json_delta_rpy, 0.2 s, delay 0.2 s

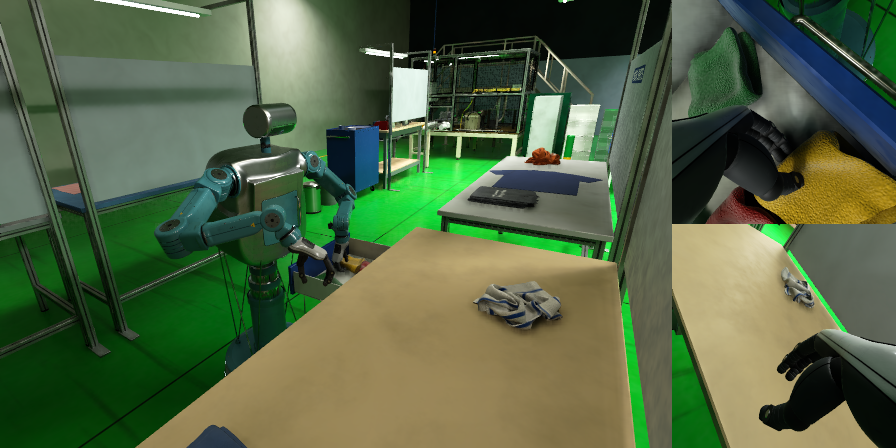R 535 -264 923, 0 0 -100, 86 50 0, 47, tips 15 16 124, 21 78 125, 4 78 125. L 263 263 683, -2 61 -79, -2 79 61, 27, tips 15 -27 124, 21 -69 125, 5 -68 125. Base. Camera 1155 -978 1435, -57 75 -34, 81 59 -3

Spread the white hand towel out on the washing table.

{"left": {"grip": 0.26, "thumb": {"thumb_x": 0.0, "thumb_y": -1.3, "thumb_z": 0.1}}}
